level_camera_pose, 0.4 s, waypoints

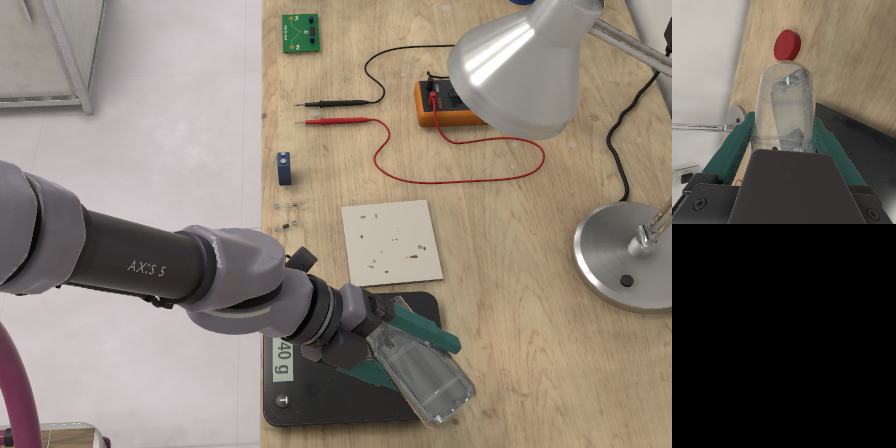R 91 792 379, 77 63 -5, -62 74 -25, 67. Camera 901, 0 82 58, 100 0 0
R523698345577563495438574475067

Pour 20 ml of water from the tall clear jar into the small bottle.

R523698345577563495438574475057
